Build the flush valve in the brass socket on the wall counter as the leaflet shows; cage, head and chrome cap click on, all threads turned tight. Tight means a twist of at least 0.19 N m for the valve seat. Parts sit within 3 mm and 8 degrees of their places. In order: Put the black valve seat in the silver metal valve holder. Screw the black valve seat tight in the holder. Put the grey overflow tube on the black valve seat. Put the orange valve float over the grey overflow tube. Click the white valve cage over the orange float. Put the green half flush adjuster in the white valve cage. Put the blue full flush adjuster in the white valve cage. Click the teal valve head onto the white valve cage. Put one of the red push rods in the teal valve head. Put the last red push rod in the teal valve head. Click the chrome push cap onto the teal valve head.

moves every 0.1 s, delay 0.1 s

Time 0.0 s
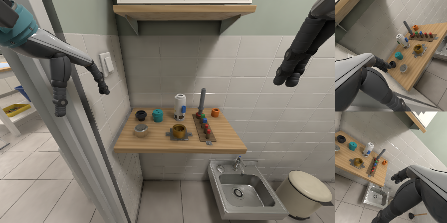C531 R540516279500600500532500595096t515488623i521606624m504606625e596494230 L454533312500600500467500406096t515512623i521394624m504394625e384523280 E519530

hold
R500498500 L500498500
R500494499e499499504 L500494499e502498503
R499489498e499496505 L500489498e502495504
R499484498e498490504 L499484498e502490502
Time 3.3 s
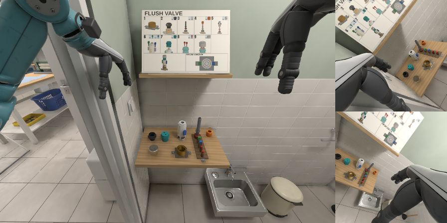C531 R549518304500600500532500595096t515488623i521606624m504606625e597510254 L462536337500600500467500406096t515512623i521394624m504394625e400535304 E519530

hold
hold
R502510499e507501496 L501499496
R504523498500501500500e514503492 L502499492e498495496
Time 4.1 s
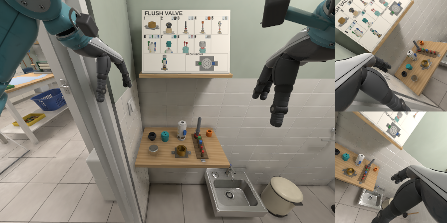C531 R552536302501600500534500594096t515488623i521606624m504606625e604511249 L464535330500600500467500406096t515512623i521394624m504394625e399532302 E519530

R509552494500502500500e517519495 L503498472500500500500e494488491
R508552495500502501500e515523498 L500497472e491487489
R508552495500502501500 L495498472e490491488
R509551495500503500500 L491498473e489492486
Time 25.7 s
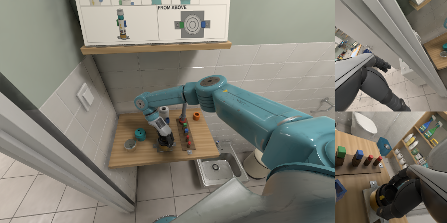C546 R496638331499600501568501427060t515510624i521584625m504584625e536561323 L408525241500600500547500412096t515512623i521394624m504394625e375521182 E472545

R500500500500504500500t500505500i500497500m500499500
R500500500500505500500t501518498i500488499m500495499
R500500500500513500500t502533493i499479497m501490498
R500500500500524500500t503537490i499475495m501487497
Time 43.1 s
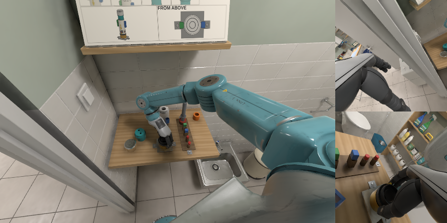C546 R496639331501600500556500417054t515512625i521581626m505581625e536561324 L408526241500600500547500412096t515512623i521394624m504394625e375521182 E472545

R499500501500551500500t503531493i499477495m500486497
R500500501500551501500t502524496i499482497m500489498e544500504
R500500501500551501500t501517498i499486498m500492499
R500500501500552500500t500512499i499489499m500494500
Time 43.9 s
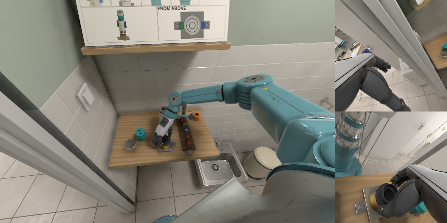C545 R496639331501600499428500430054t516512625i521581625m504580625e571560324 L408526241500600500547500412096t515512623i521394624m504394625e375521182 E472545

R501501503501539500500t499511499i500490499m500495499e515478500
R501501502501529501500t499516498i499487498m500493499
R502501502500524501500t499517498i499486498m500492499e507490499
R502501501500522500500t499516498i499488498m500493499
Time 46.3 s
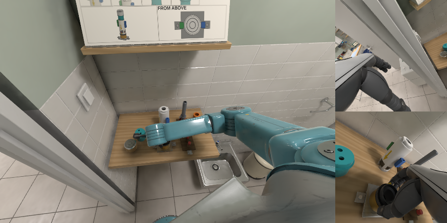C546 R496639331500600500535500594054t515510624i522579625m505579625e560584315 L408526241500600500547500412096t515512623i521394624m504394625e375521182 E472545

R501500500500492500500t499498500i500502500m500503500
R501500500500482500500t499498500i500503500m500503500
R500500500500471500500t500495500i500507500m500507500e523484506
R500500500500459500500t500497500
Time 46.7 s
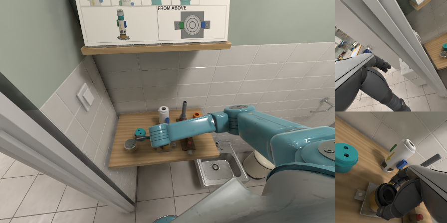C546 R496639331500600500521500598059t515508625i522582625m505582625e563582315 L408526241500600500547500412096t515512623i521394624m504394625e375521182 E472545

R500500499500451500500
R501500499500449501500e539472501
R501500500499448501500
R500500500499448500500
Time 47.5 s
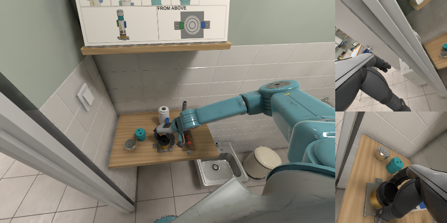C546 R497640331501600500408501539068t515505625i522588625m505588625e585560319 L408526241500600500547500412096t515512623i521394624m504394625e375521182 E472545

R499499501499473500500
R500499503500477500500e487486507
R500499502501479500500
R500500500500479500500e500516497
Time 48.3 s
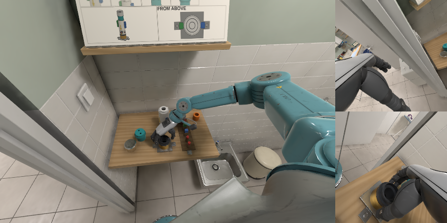C546 R497640331500600500408500461068t515505625i522588625m505588625e577559322 L408526241500600500547500412096t515512623i521394624m504394625e375521182 E472545

R499500499500448500500
R500500499500448500500e451504506
R500500500500448499500
R500500501501448499500
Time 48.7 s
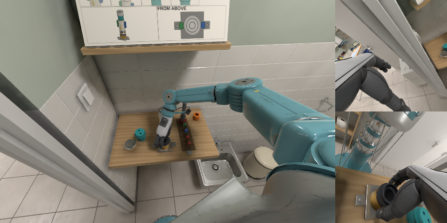C546 R496640331499600499459499409068t515505625i522588625m505588625e560563325 L408526241500600500547500412096t515512623i521394624m504394625e375521182 E472545

R500500501501448499500e454498497
R501501501501448499500
R500500502502449499500e465491496
R500500502502457500500
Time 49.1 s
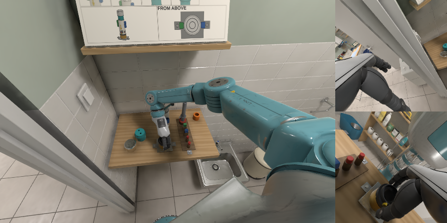C546 R496640331500600498534499406068t515505625i522588625m505588625e541563324 L408526241500600500547500412096t515512623i521394624m504394625e375521182 E472545

R500500502501468500500
R501500501501483499500
R500500500501494499500
hold
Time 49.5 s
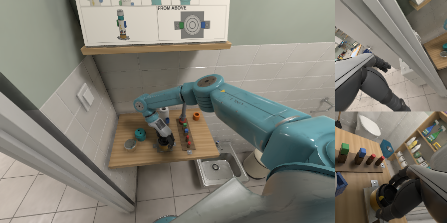C546 R496639331500600499574500433068t515505625i522588625m505588625e533561323 L408526241500600500547500412096t515512623i521394624m504394625e375521182 E472545

hold
R500500501500502500500t500505500i500494500m499494500
R500500500500503500500t500511500i500488500m499489500
R500500500501504500500t500512500
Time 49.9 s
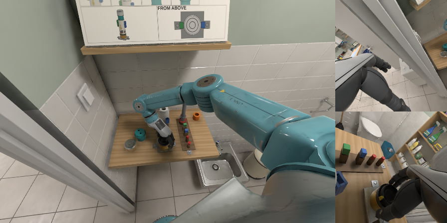C546 R496639331500600500574499433067t515505625i522587625m504587625e533561323 L408526241500600500547500412096t515512623i521394624m504394625e375521182 E472545

R500500500501504500500t500505500i499497500m500499500
R500500500500504500500t502520498i499489499m501496499
R500500501500506500500t503536492i499479496m501490497
R500500500500515500500t504542488i499474494m500486496e504499501
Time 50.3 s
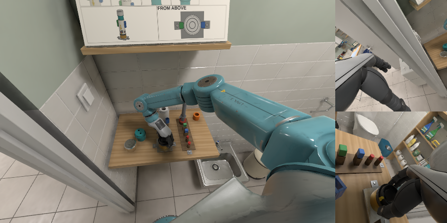C546 R496639331501600500571500429055t514511625i521581625m504581626e534561323 L408526241500600500547500412096t515512623i521394624m504394625e375521182 E472545

R500500500500526500500i499474494
R500500500500539501500t505543486i499470492m500483496
R499500500500549501500t505541487i499471493e533503506
R499500500500554500500t504537489i499474494m501484496
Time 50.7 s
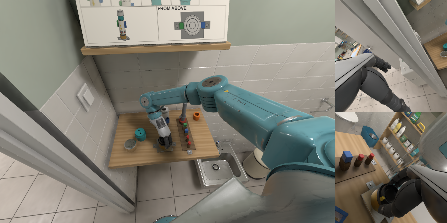C546 R496640331501600500539500408052t515514625i522580625m504581625e539562324 L408526241500600500547500412096t515512623i521394624m504394625e375521182 E472545

R499500501500555500500t503531493i498478496m501487498
R499501501500555501500t502526495i498481497m500489498e551497500
R500501502501554501500t501522496i498484497m500491498
R500501502501554500500t501519497i498486498
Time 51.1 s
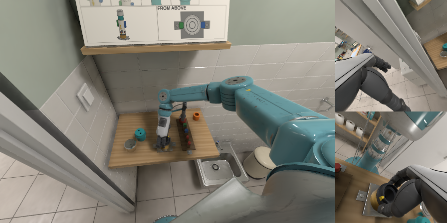C546 R496640331501600499460500408052t516514624i522580625m504581625e558562325 L408526241500600500547500412096t515512623i521394624m504394625e375521182 E472545

R500501503501553500500t500518497i499487498e544490493
R500501503501544501500t500523496i499482497m500490498
R500500503501534501500t501532492i499476495m500487497e519484498
R501500503501529500500t501538490i499472494m500485497
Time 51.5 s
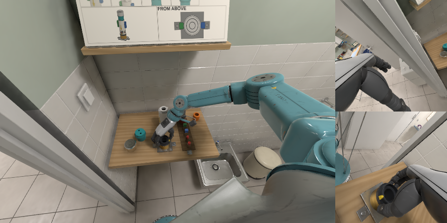C545 R496640331501600499409500460053t517513624i522581625m504580625e576559323 L408526241500600500547500412096t515512623i521394624m504394625e375521182 E472545

R501501503501528500500t501540489
R501500502501525500500t501539489
R501500501500523500500t501538490i498473494e509502496
R501501501500522500500t501535491i498476495m501487497e516520490
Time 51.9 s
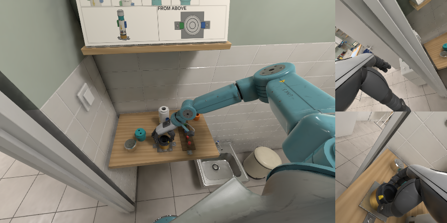C545 R496640331500600499400500500052t516513624i523580625m504580625e579552323 L408526241500600500547500412096t515512623i521394624m504394625e375521182 E472545

R501501502501522500500t501531493i498479496m501488498
R501501502501525499500t500526495i498482497m501490498e514529486
R501501502501530499500t500524495i499484497m500491498
R502501502501532500500t500523496i499485498
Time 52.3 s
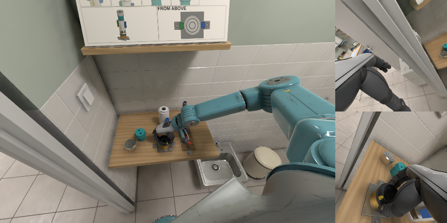C545 R496640331500600499404500529052t516513625i522580625m504580625e585561318 L408526241500600500547500412096t515512623i521394624m504394625e375521182 E472545

R501500502501528500500t500522496
R501500502501521499500t501526495i498482497m500490498
R502500503501515499500t502530494i498480497m500489498
R502500503501510500500t503532493i498478496m500488497
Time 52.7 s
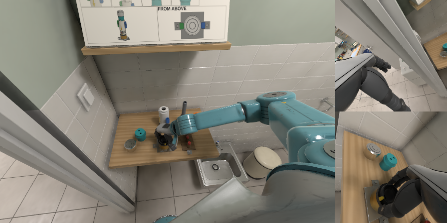C545 R496640331499600499424500565053t514512624i522580625m505580625e585570315 L408526241500600500547500412096t515512623i521394624m504394625e375521182 E472545

Rt504533492
R502500503500502499500t504533493
Rt505532493
Ri498479496
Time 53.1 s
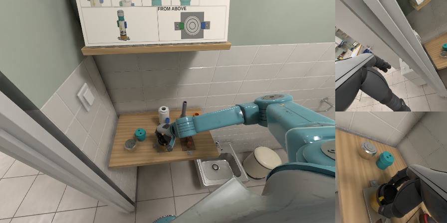C545 R496640331499600500432499573052t513513624i522580625m505580625e584572315 L408526241500600500547500412096t515512623i521394624m504394625e375521182 E472545

R500500500500500500500
hold
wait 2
R500500500500500500500
hold
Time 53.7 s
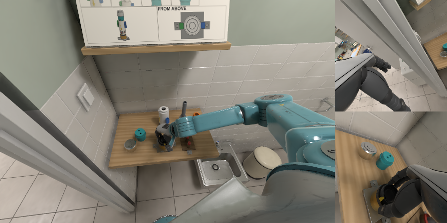C546 R496640331498600499432499574052t514512624i522579625m505580625e584572315 L408526241500600500547500412096t515512623i521394624m504394625e375521182 E472545

hold
Rt506532493i498480496
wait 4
R501500501500501499500t505529494i499482497m500490498
R503500503501502499500t502513499i499492499m500495499
R503500503501503499500t499500500i499500500m500499500
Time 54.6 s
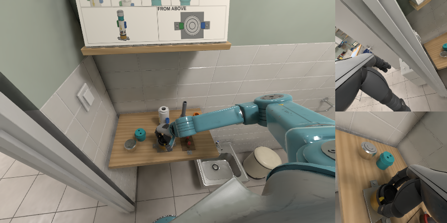C546 R496640331499600499432500573052t515512624i522579625m504580625e584572315 L408526241500600500547500412096t515512623i521394624m504394625e375521182 E472545

R502499502t500501500i499500500m500499500
R502489502t500501500m500499500
R502478502t501510499i499495499m500498499
R506470507500503500500t501522497i499487498m500494498
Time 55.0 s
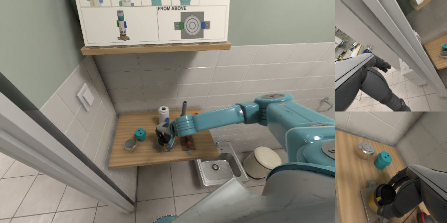C546 R496638331500600500434500575056t515510625i522581626m505581626e584571315 L408526241500600500547500412096t515512623i521394624m504394625e375521182 E472545

R512468512500506499500t501521497i499488499m500494499
R519465521500509499500t500496501i500503501m499500501
R523464529499511499500
R523465535500512499500
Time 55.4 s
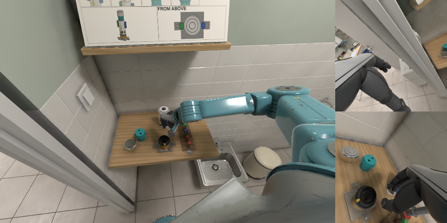C546 R503623338500600500442500581035t516525624i521573625m504576625e589564315 L408526241500600500547500412096t515512623i521394624m504394625e375521182 E472545

R521467539500512500500
R518472543500512500500e504483502
R516477546500512499500
R520480544500512499500
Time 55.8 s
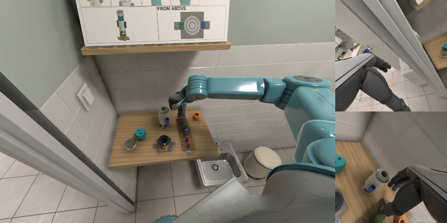C546 R510610353500600500455500589047t515516625i521578626m504578625e593556315 L408526241500600500547500412096t515512623i521394624m504394625e375521182 E472545

R526483538500512500500
R527487525501509500500
R523491512501506500500
R514496504
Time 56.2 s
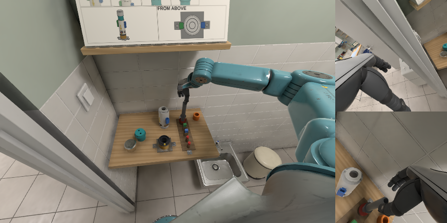C546 R522603369501600500471501596048t515516625i521578626m504578625e594552315 L408526241500600500547500412096t515512623i521394624m504394625e375521182 E472545

hold
R500500500500501499500
hold
hold
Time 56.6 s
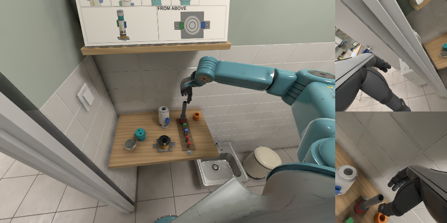C546 R524602370501600500474501596048t515516625i521578626m504578625e596552314 L408526241500600500547500412096t515512623i521394624m504394625e375521182 E472545

R499510500500499500500t500504500i500497500m500497500
R497519500500499501500t500506500i500494500m500495500
R497526499501499501500m500495500
R499528499t500505500i500494500m500495500
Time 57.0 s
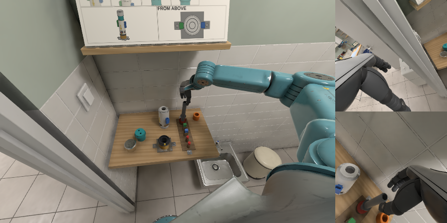C546 R523607370501600500473500596040t515519625i521575626m504575625e596553314 L408526241500600500547500412096t515512623i521394624m504394625e375521182 E472545

R500527499500500501500t500505500i500494500m500495500
R500522500t500505500i500494500m500495500
R500513500t500505500i500494500m500495500
Rt500506500i500494500m500495500
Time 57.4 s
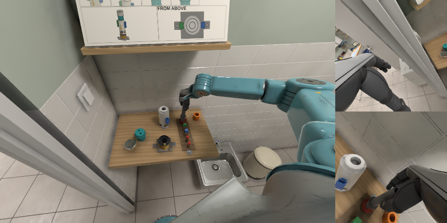C546 R523617370500600500473500596030t516524625i521568626m504569625e595557313 L408526241500600500547500412096t515512623i521394624m504394625e375521182 E472545

Rt500506500i500494500m500495500
Rt500506500i500494500m500495500
Rt499506500i500494500m500495500
Rt500501499i500499499m500494499
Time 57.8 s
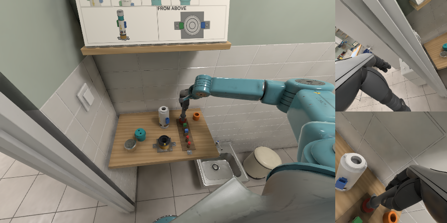C546 R523618370500600500473500596018t515530625i521562626m504563626e595557313 L408526241500600500547500412096t515512623i521394624m504394625e375521182 E472545

Rm500494500
Rt500505499i500496499m500499500
Rt501514497i500491498m501499499
Rt501520495i499487497m501498498
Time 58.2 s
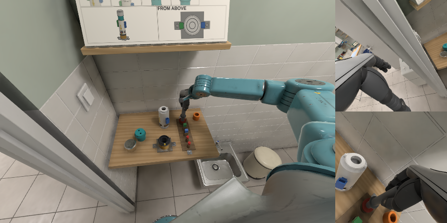C546 R523618370500600500473500596016t515529625i521561626m504559626e595557313 L408526241500600500547500412096t515512623i521394624m504394625e375521182 E472545

Rt501520494m501496497
Rm500494497
R500498500i499486495
R500490500t503519494e501493501
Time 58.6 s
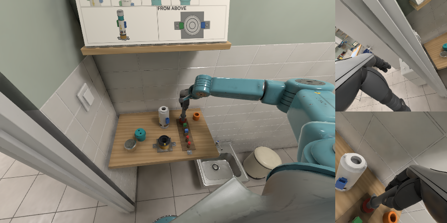C546 R523618370500600500473500596014t514532625i521561626m504560625e595557313 L408526241500600500547500412096t515512623i521394624m504394625e375521182 E472545

R499481500500499500500
R494472494500497500500t503520494
R487468486500494500500t503520493
R481473476500490498500t503521493i499486495
